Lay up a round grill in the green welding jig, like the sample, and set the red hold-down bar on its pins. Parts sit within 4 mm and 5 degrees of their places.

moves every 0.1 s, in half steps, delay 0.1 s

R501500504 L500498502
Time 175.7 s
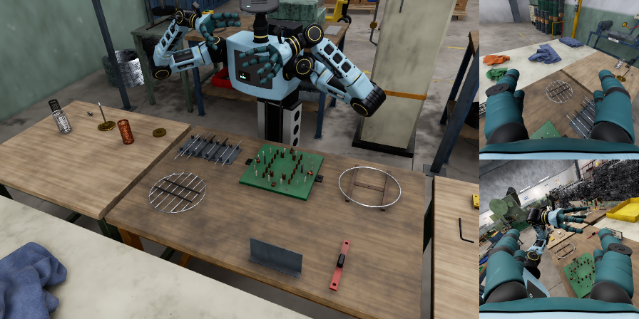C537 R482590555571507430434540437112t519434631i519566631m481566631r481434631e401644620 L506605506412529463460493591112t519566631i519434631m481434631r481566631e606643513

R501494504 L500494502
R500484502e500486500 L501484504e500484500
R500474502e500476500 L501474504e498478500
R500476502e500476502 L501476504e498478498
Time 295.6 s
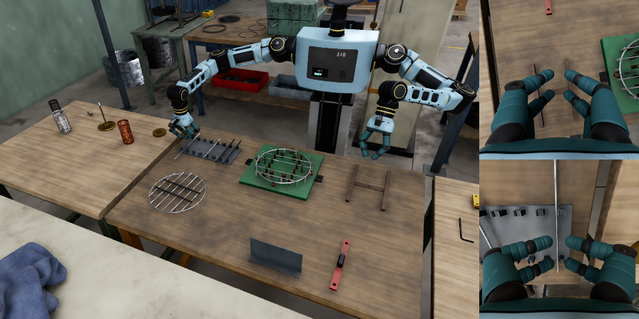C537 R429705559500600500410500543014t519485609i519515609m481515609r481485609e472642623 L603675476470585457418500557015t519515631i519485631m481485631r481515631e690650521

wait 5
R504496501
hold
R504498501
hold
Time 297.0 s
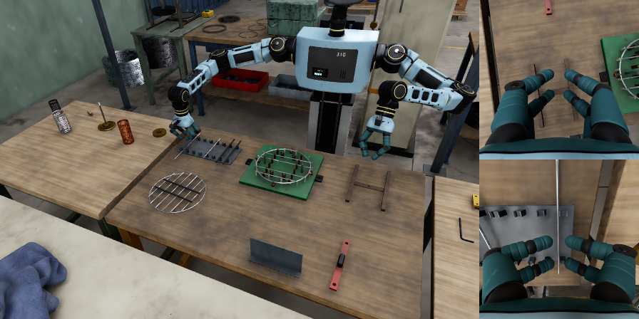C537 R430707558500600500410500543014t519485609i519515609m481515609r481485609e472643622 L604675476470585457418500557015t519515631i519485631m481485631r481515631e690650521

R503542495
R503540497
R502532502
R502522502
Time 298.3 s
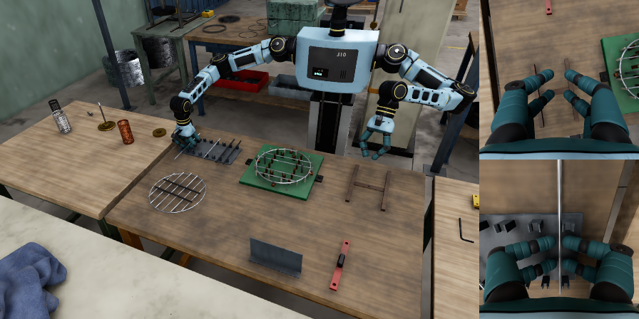C537 R430717557500600500410500543005t519489608i519511608m481511608r481489608e472647620 L604675476470585457418500557015t519515631i519485631m481485631r481515631e690650521

Rt500504501i500496501m500496501r500504501
Rt500504501i500496501m500496501r500504501
Rt500501500i500499500m500499500r500501500
Rt500501499i500498498m500498498r500502498
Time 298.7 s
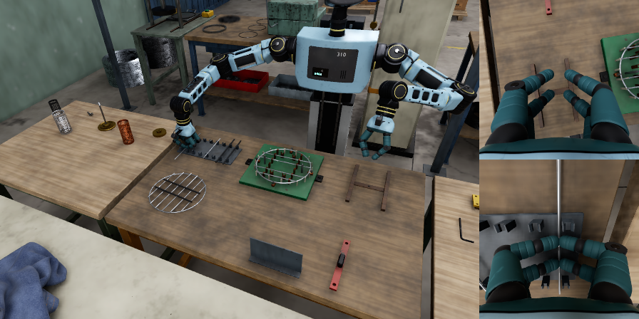C537 R430717557500600500410500543000t519494609i519507609m481507609r481494609e472647620 L604675476470585457418500557015t519515631i519485631m481485631r481515631e690650521

Rt500502498i500497497m500497497r500503497
Ri500497498m500497498r500503498
R502500502
Rt500501500
R502496502
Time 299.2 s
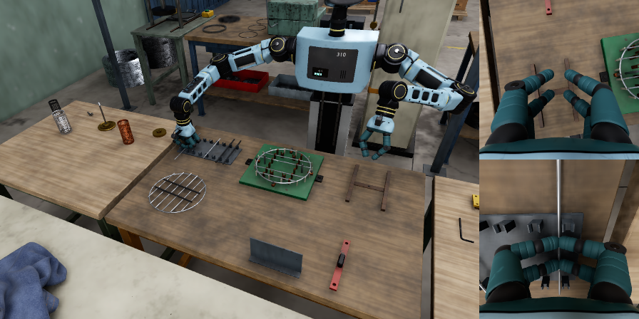C537 R430717557500600500410500543000t519495608i519506607m481506607r481494607e472647620 L604675476470585457418500557015t519515631i519485631m481485631r481515631e690650521

R502486502
R502472502
R500454502500498500500
R504438501500492500500
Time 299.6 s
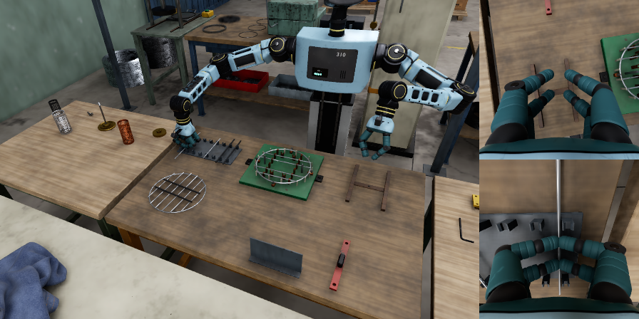C537 R430715557500600500410500543000t519495608i519506608m481506608r481495608e472646620 L603675476470585457418500557015t519515631i519485631m481485631r481515631e690650521

R510422498500480500500e493470506
R526418488500470500500
R552424474500462498500m500498499
R576440462500460498500i500498499
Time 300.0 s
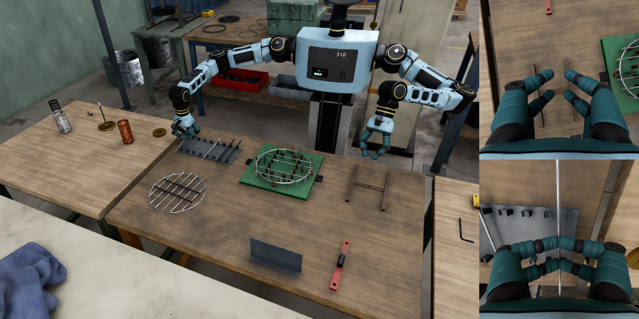C537 R432703556499600500406500533000t519495608i519506608m481506608r481495608e471642622 L603675476470585457418500557015t519515631i519485631m481485631r481515631e690650521

R592460454500458498500
R600476451500456500500
R603488448500456500500
R603494448502456498500
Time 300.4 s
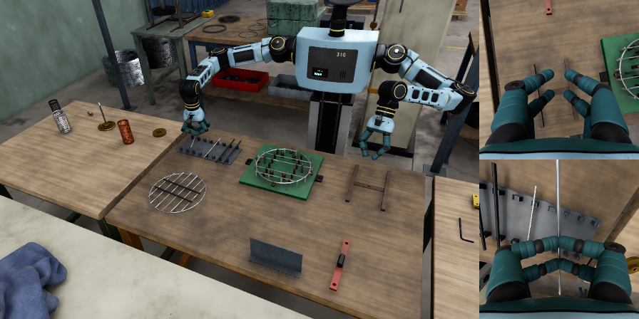C537 R446695549499600500400499508000t519495608i519506608m481506608r481495608e471641622 L604675476470585457418500557015t519515631i519485631m481485631r481515631e690650521

R603498448502456498500
R603498448500456498500r500502499
R603500450500456498500
R603500450500458498500
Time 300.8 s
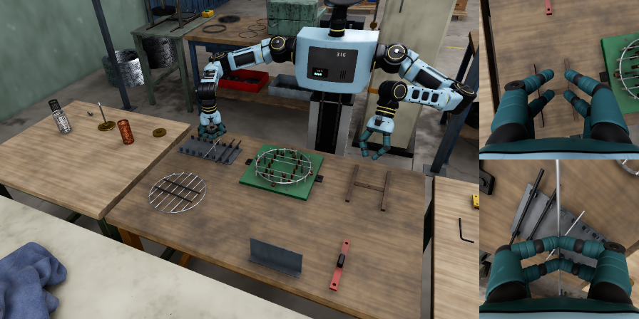C537 R464694539500600500402500481000t519495608i519506608m481506608r481495608e472644615 L604675476470585457418500557015t519515631i519485631m481485631r481515631e690650521

R603500450500458498500
R603498448500458498500
R601498448500456500500e518516432
R601498448500456500500e523518429
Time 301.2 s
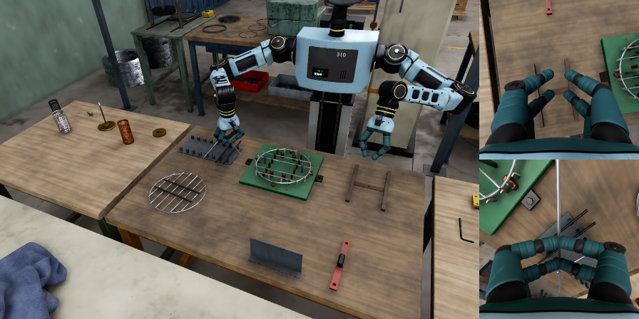C537 R483694530500600500410500456000t519495608i519506608m481506608r481495608e474650605 L604675476470585457418500557015t519515631i519485631m481485631r481515631e690650521

R602498450500456500500e527516428
R602500450500458498500
R601498448498458498500
R601500448498458498500
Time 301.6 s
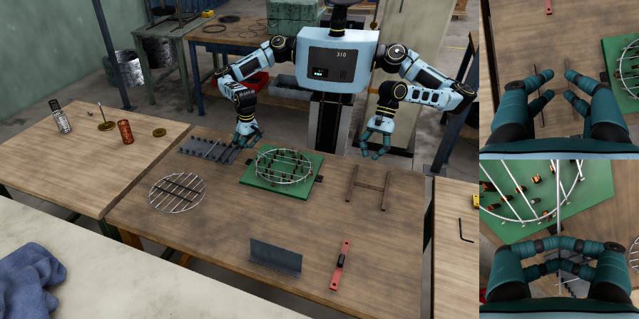C537 R501694520500600501426500433000t519495608i519506608m481506608r481495608e478652592 L604675476470585457418500557015t519515631i519485631m481485631r481515631e690650521

R601500448498456498500
R598504453500458498500
R592508454500462500500t500502499
R579514461500472500500
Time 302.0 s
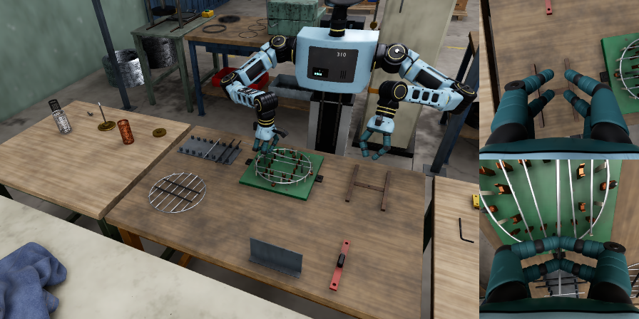C537 R519695511500600501446501416000t519495608i519506608m481506608r481495608e487654579 L604675476470585457418500557015t519515631i519485631m481485631r481515631e690650521

R563520469498482500500
R543524480
R523526491
R508520498
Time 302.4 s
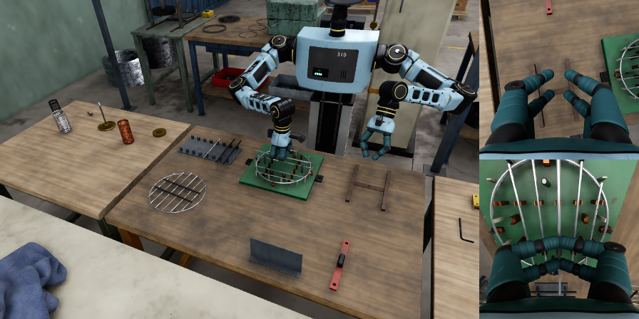C537 R531698505500600501458501409000t519495608i519506608m481506608r481495608e494656570 L604675476470585457418500557015t519515631i519485631m481485631r481515631e690650521

hold
hold
hold
hold
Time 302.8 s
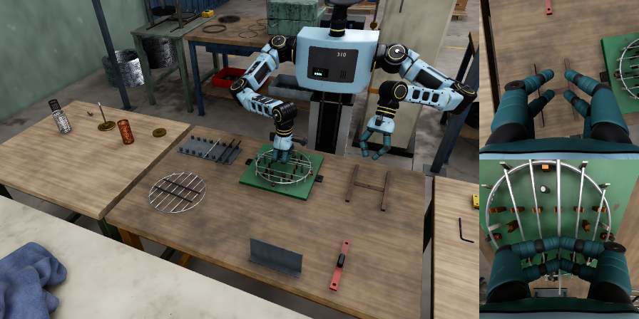C537 R532701504500600500458500409000t519495608i519506608m481506608r481495608e495657570 L604675476470585457418500557015t519515631i519485631m481485631r481515631e691650521

hold
hold
R499500504
hold
hold
R498498502
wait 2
R498510502
R499524504
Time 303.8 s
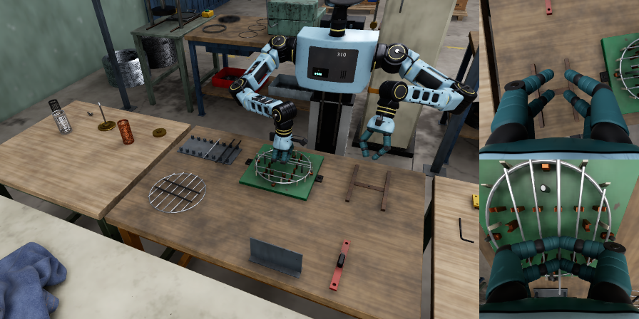C537 R532701504500600500458500409000t519495608i519506608m481506608r481495608e495657571 L604675476470585457418500557015t519515631i519485631m481485631r481515631e691650521

R499538504500500498500
R499542506e499510506
R499536504
R499526504
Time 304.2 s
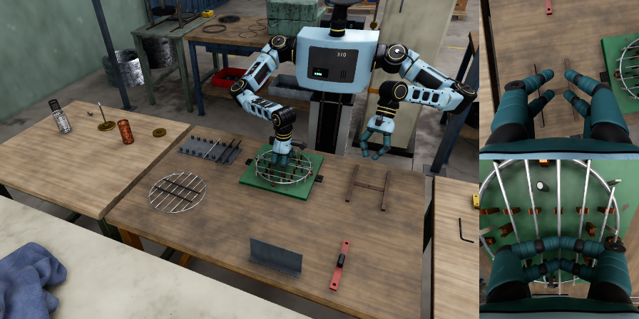C537 R532707504501600500458501409000t519495608i519506608m481506608r481495608e495659572 L604675476470585457418500557015t519515631i519485631m481485631r481515631e691650521

R498516502
hold
hold
hold
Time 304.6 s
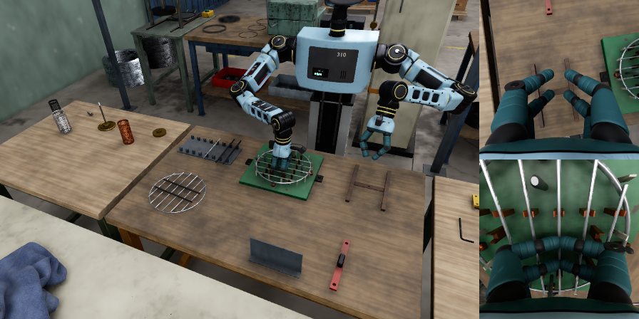C537 R532710505501600500458501409000t519495608i519506608m481506608r481495608e495660572 L604675476470585457418500557015t519515631i519485631m481485631r481515631e691650521

Rt500501499r500501500
Ri500499500m500499500
Rt500499500i500501500m500501500r500499500
Rt500497500i500504500m500504500r500496500
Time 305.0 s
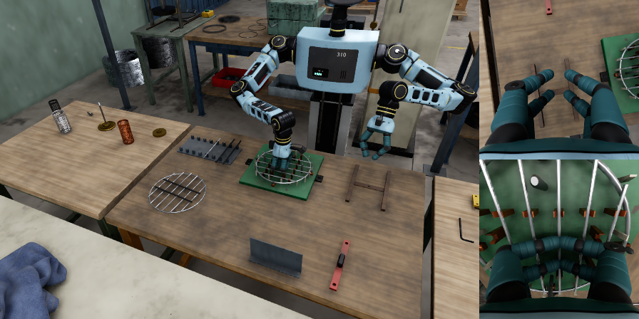C537 R532710505501600500458501409000t519495608i519506608m481506608r481495608e495660572 L604675476470585457418500557015t519515631i519485631m481485631r481515631e691650521

Rt500494500i500506500m500506500r500494500
Rt500491500i500508500m500508500r500492500
Rt500493501m500506501r500493501
hold
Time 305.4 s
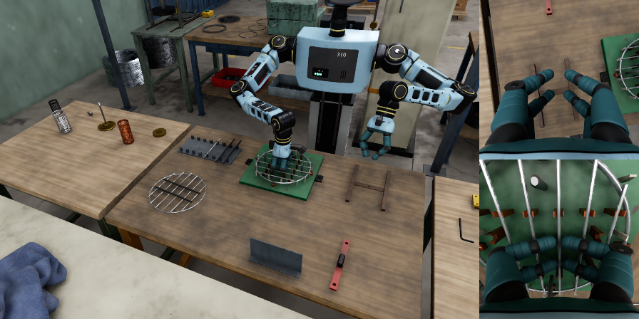C537 R532710505501600500458501409009t519487608i519512608m481512608r481488608e495660572 L604675476470585457418500557015t519515631i519485631m481485631r481515631e691650521

R500496502i500502501
R500486502m500501500
R500470502
R498450502
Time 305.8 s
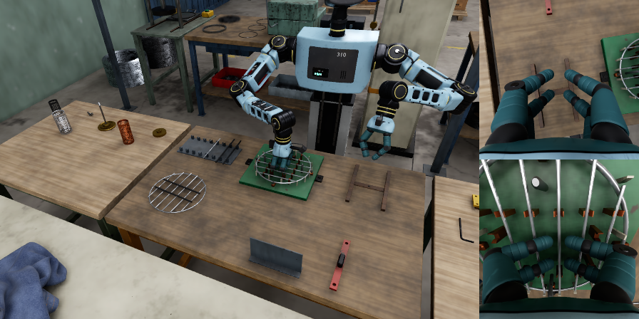C537 R532709504501600500458501409014t519485609i519515609m481515609r481485609e495660572 L604675476470585457418500557015t519515631i519485631m481485631r481515631e691650521

R498436502
R498436502
R500444502
R500462502
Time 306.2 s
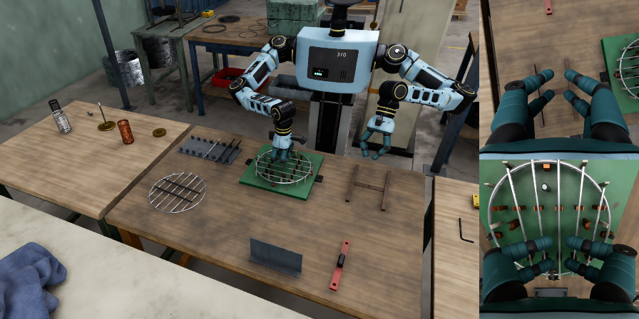C537 R532699505501600500458500409014t519485609i519515609m481515609r481485609e494656571 L604675476470585457418500557015t519515631i519485631m481485631r481515631e691650521

hold
hold
hold
hold
Rt500498503i500502503m500502503r500498503
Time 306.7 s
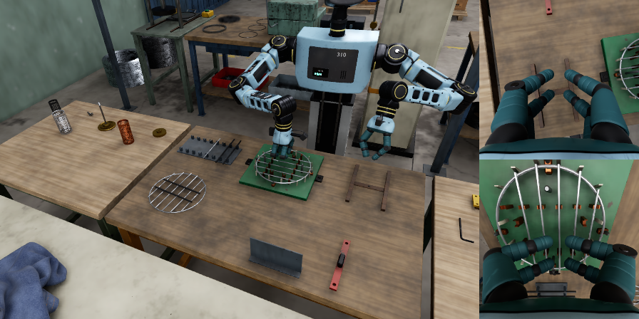C537 R532695504501600500458501409014t519485609i519515609m481515609r481485609e494655570 L604675476470585457418500557015t519515631i519485631m481485631r481515631e691650521

Rt500488513i500512513m500512513r500488513
Rt500471521i500531522m500531522r500469522
Rt500460518i500543519m500543519r500457519
Rt500463508i500538509m500538510r500462510
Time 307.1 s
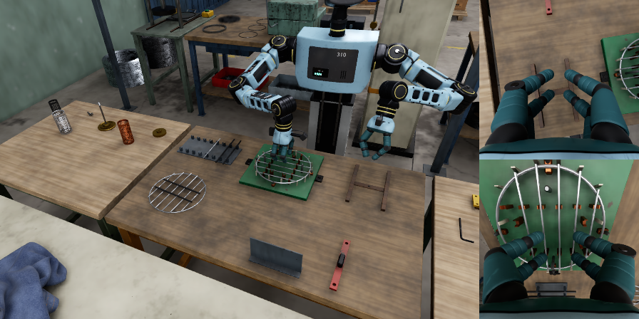C537 R532695504501600500458501409053t518465627i519533627m481533626r481467626e494655570 L604675476470585457418500557015t519515631i519485631m481485631r481515631e691650521

Ri500522502m500522502r500478502
Rt500490499i500512499m500512499r500488499
Rr500495499
Ri500503499
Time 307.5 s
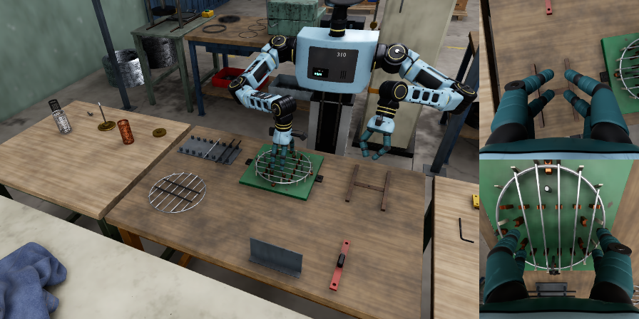C537 R532695504501600500458501409112t518434631i519564632m481564632r481436632e494655570 L604675476470585457418500557015t519515631i519485631m481485631r481515631e691650521

R491498504498502500500t500512500i500489500m500489500r500511500
R476496503496508499500i500488500m500488500
R458492505493518497500t500511499i500489499m500489499r500511499
R444490507489526496500t500510499i500491499m500490499r500510499
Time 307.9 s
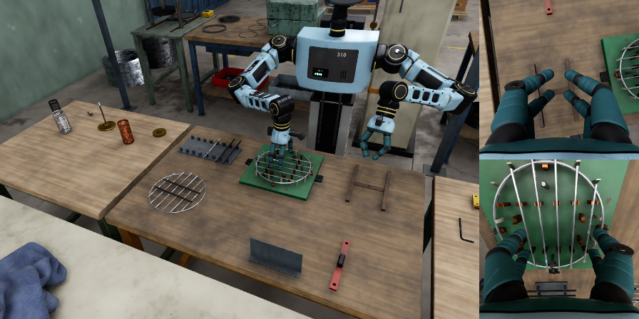C537 R529695504501600499456499410095t518445631i519556632m481556632r481444632e493655571 L604675476470585457418500557015t519515631i519485631m481485631r481515631e691650521

R436490508487534495500t500512500i500490500m500489500r500511500
R432490509487536495500t500513500i500489500m500488500r500512500
R433490511485538495500t500513500i500488500m500488500r500512500
R432490515485538495500t500512500i500489500m500489500r500511500
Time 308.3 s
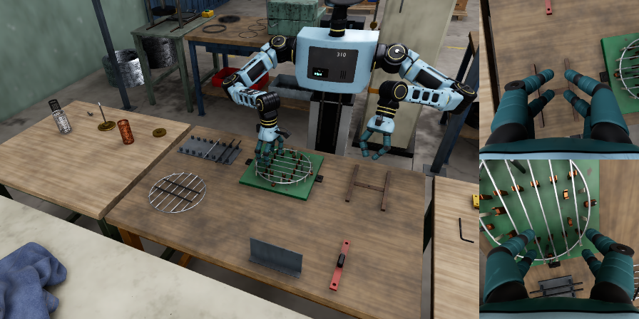C537 R518693505503599490438494422069t518459631i519545631m481544631r481456631e487655578 L604675476470585457418500557015t519515631i519485631m481485631r481515631e691650521

R432492517485538495500t500512500i500489500m500489500r500512500e465494555
R433492519487538495500t500512500i500488500m500488500r500512500
R435492521487538495500t500512500i500488500m500488500r500512500
R436494525485538495500t500512500i500488500m500488500r500512500
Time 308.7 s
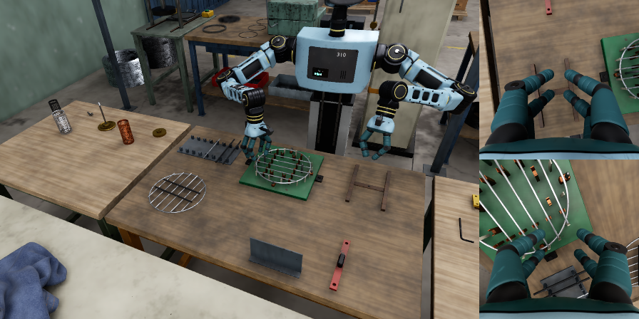C537 R506692508503598480421490439041t519474631i519532631m481531631r481470631e481654588 L604675476470585457418500557015t519515631i519485631m481485631r481515631e691650521

R436494527485538495500t500505500i500487500m500487500r500513500
R437496529485536495500t500505500i500489500m500494500r500506500
R437496531487536495500i500494500m500494500r500506500
R438496535487538495500i500496499m500496499r500504499
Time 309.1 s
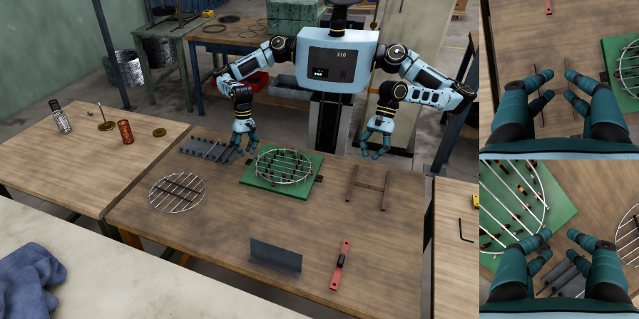C537 R493691513500595470408488463017t519484631i519517632m481519631r481482631e475653603 L604675476470585457418500557015t519515631i519485631m481485631r481515631e691650521

R440496536485538495500t500507498i500490496m500488496r500512496
R441498538485538495500t500501500i500498500m500498500r500502500
R443498540485538495500
R444498541485538495500t500497501
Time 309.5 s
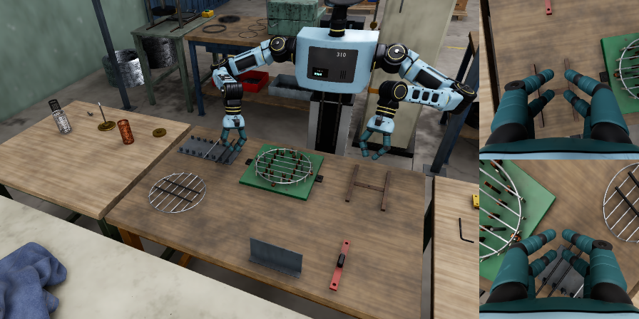C537 R483691518495592462402489484009t519487630i519513630m481512630r481488630e473650612 L604675476470585457418500557015t519515631i519485631m481485631r481515631e690650521

R446500543485538495500
R447502547487538495500i500501500
R449502548487536495500r500499500
R452502550487536495500
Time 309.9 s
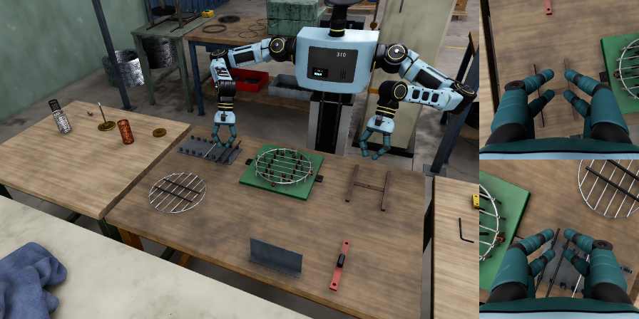C537 R473691525488589456401492509013t519485631i519515631m481515631r481486631e472643625 L604675476470585457418500557015t519515631i519485631m481485631r481515631e690650521

R452504552485536495500
R455506553485536495500
R455510555487534495500
R459512556489528496500
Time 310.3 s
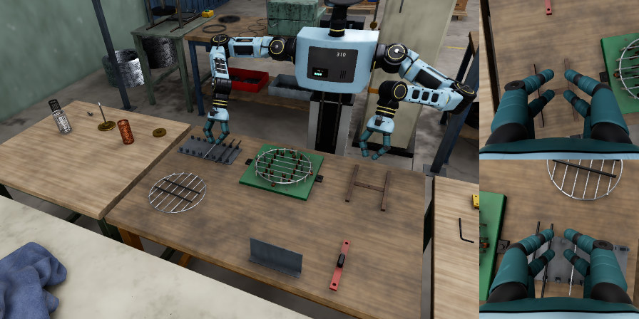C537 R464692534481585451405496531013t519485631i519515631m481515631r481485631e473631635 L604675476470585457418500557015t519515631i519485631m481485631r481515631e690650521

R465514553493520497500
R473512545
R484508530
R491504516
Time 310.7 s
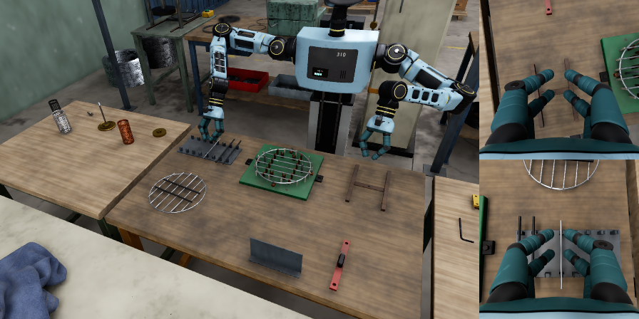C537 R458694543476583450409500542013t519485631i519515631m481515631r481485631e476620641 L604675476470585457418500557015t519515631i519485631m481485631r481515631e690650521

hold
hold
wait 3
R504498501
hold
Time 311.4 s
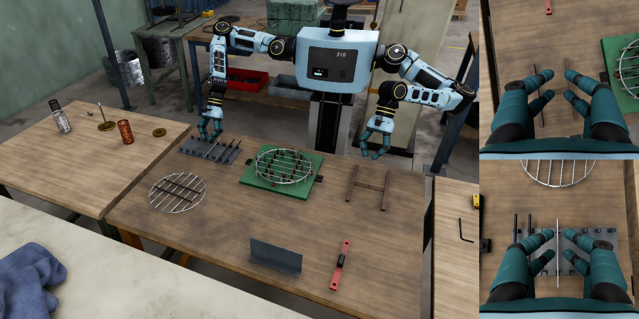C537 R457695544476583450409499542013t519485631i519515631m481515631r481485631e476618642 L604675476470585457418500557015t519515631i519485631m481485631r481515631e690650521

R504500499
hold
hold
R502498502
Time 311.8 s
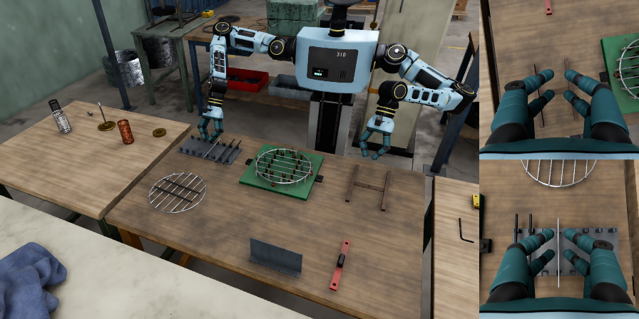C537 R457695544476583450409499542013t519485631i519515631m481515631r481485631e476618641 L604675476470585457418500557015t519515631i519485631m481485631r481515631e690650521

hold
R502504502
R502514502
R502526500
R502538498498500498500
R500542498
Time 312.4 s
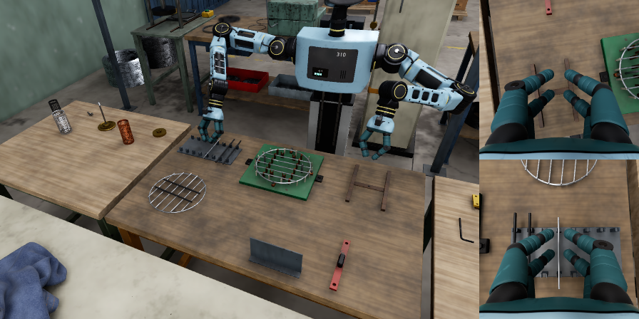C537 R458697544476583450409499542013t519485631i519515631m481515631r481485631e476620641 L604675476470585457418500557015t519515631i519485631m481485631r481515631e690650521

R500542500
R502536502
R502526502
R502516502
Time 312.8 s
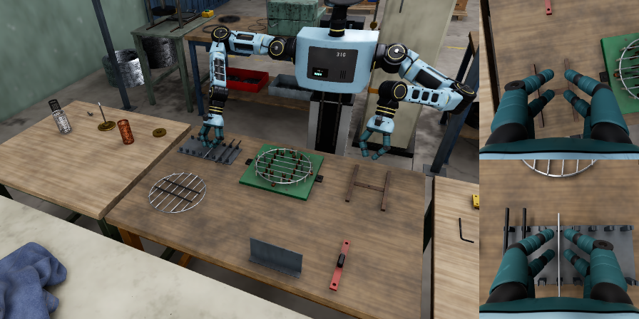C537 R457705543477583449409501542013t519485631i519515631m481515631r481485631e474624639 L603675476470585457418500557015t519515631i519485631m481485631r481515631e690650521

hold
R502502502
hold
hold
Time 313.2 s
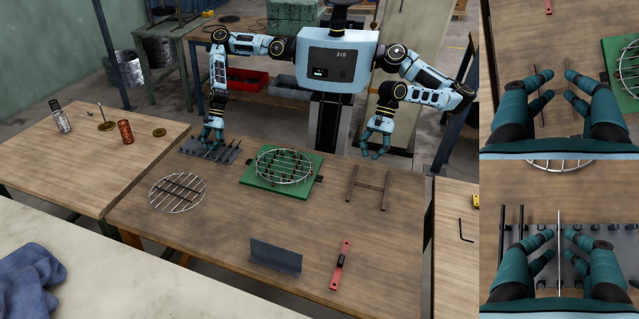C537 R457707543477583449409500542013t519485631i519515631m481515631r481485631e474625639 L604675476470585457418500557015t519515631i519485631m481485631r481515631e690650521

Rt500505500i500495500m500495500r500505500
hold
Rt500505500i500495500m500494500r500505500
Rt500505500i500495500m500494500r500505500
Rt500505500i500495500m500495500r500505500
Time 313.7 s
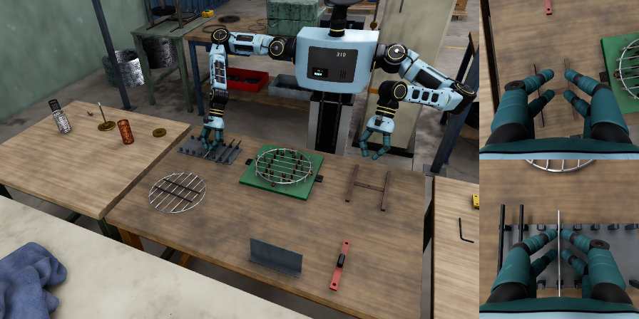C537 R457707543477583449409500542003t518490631i519510631m481510631r481490631e474625639 L604675476470585457418500557015t519515631i519485631m481485631r481515631e690650521

Rt500505500i500495500m500499500r500505500
Rt500502499i500497498m500495498r500504498
Rt500504497i500492496m500490495r500509495
Rt500501498i500496497m500494497r500505497
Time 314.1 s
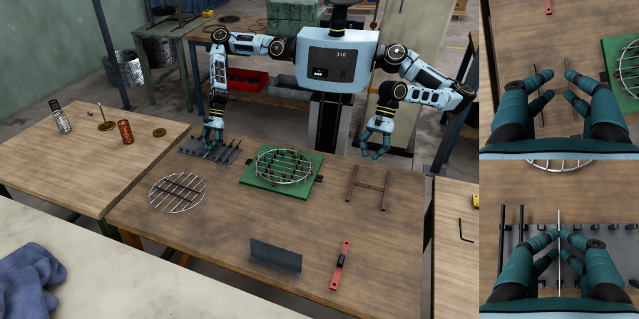C537 R457707543477583449409500542000t518494631i519507631m481509632r481492632e474625639 L604675476470585457418500557015t519515631i519485631m481485631r481515631e690650521

Ri500497498r500504498
R502490502
R502474502
R504452501500494500500
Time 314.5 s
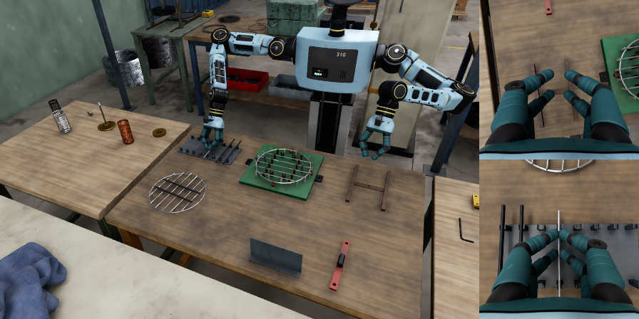C537 R457706543477583449409500542000t518493630i519507630m481508631r481492631e474625639 L603675476470585457418500557015t519515631i519485631m481485631r481515631e690650521

R508432500500484500500i500497499
R521424495500472500500e512464516
R543430490500462500500e510476518
R562444486500456500500e507488513
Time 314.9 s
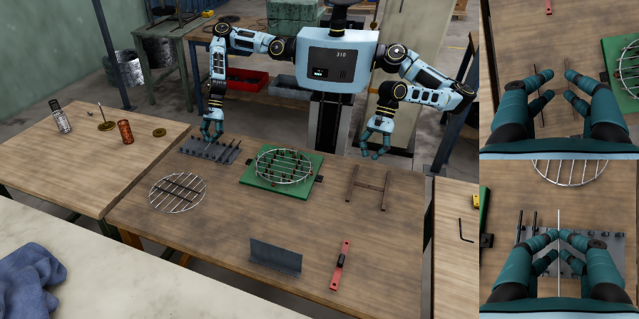C537 R460695543482583447405500532000t518493630i519507630m481508631r481492631e476619641 L604675476470585457418500557015t519515631i519485631m481485631r481515631e690650521

R576460483500454500500e502494502
R584474481500454500500e498508498
R588484480500454500500e493514489
R590490480500454498500e490524484
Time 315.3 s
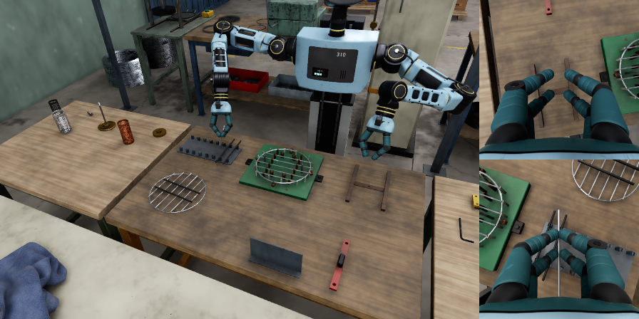C537 R473688539497583445400500505000t518493630i519507630m481508631r481492631e477617643 L604675476470585457418500557015t519515631i519485631m481485631r481515631e690650521

R590496482500454498500e488532484
R590498480500454498500
R588500480500456500500
R588500482500456500500
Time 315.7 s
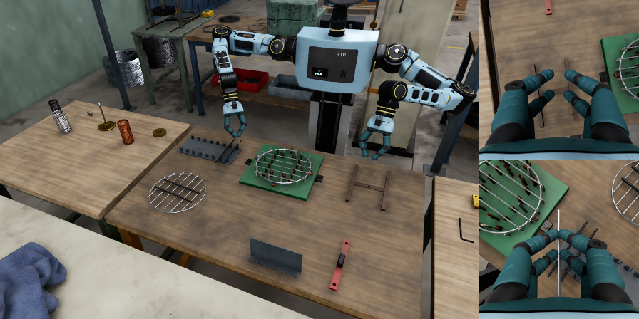C537 R489688536513583446403500477000t518493630i519507630m481508631r481492631e475623640 L604675476470585457418500557015t519515631i519485631m481485631r481515631e690650521

R588498482500456500500
R588498482500454498500
R588498482500454498500
R588498482498454500500
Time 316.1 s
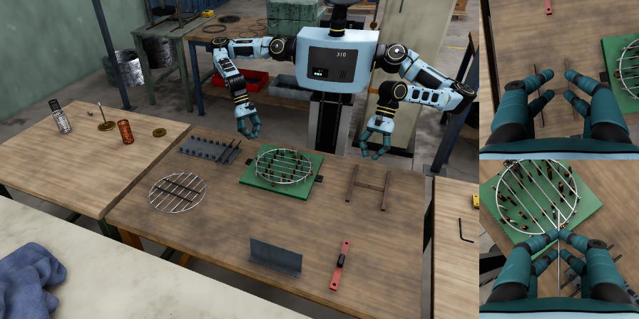C537 R505688532527584452413500451000t518493630i519507630m481508631r481492631e472633634 L604675476470585457418500557015t519515631i519485631m481485631r481515631e690650521

R588498482500456500500
R589500484500456500500
R589500484500456500500
R589502484500456500500
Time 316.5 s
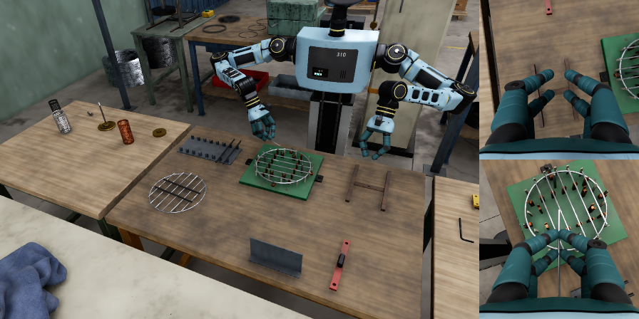C537 R523688529540584463432500426000t518493630i519507630m481508631r481492631e473649620 L604675476470585457418500557015t519515631i519485631m481485631r481515631e690650521

R586504482500456498500
R584510483500458498500
R584516483500466500500
R571524488498476500500
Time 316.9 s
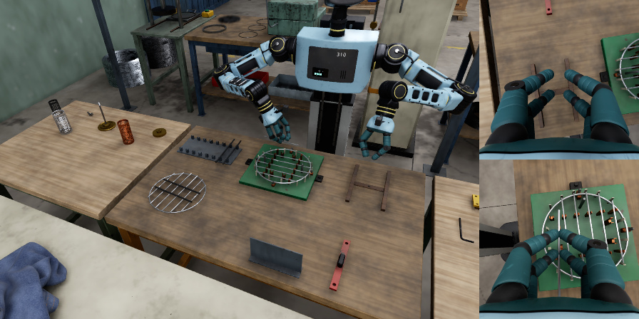C537 R537689526548583473451500413000t518493630i519507630m481508631r481492631e476656609 L604675476470585457418500557015t519515631i519485631m481485631r481515631e690650521

R546528494
R520524499
R506514501
R500506502500500500500
